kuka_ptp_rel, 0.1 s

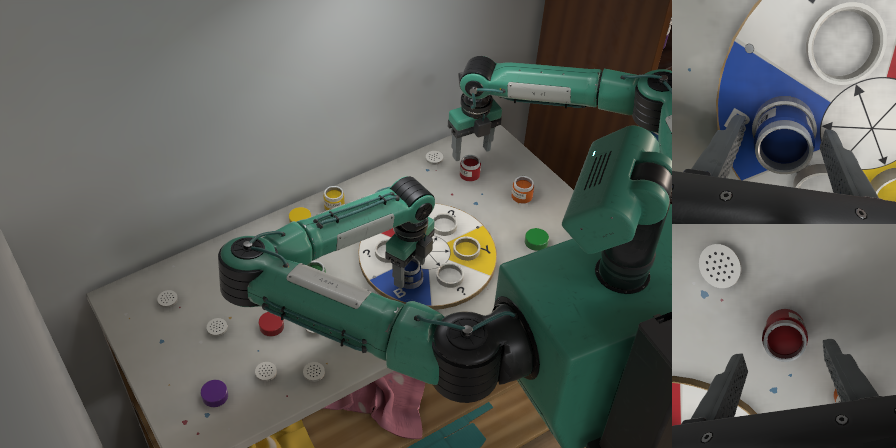R joints 92 22 -98 70 -86 83 -132, 717 -124 81, 1 0 -100, 0 -100 0, 68. L joints 89 41 -100 119 84 -81 109, 480 147 39, 0 0 -100, 51 -86 0, 68. Torso joints 580. Base. Camera -598 686 1465, 65 -23 -73, -38 -92 -4

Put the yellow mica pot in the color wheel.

L: PTP_REL {A1 0.93, A2 0.18, A3 0.86, A4 0.34, A5 1.30, A6 -0.96, A7 -0.04}
